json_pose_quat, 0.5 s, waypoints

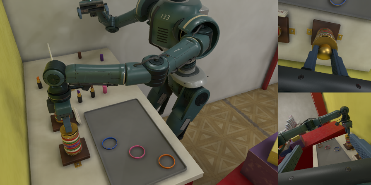R 398 -97 382, 15 99 -7, 99 -15 -8, 110. L 622 315 145, 1 0 -100, 4 100 0, 29. Base. Camera 624 943 703, -32 -74 -59, -92 39 0
{"right": {"position": [0.398, -0.097, 0.382], "rotation": [0.464, -0.572, -0.456, -0.500], "gripper": 0.110}, "left": {"position": [0.622, 0.315, 0.145], "rotation": [0.003, 0.020, 1.000, -0.001], "gripper": 0.029}, "base": [0.000, 0.000, 0.000]}

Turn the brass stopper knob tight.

{"left": {"position": [0.621, 0.315, 0.144], "rotation": [0.003, -0.034, 0.999, -0.001], "gripper": 0.040}}
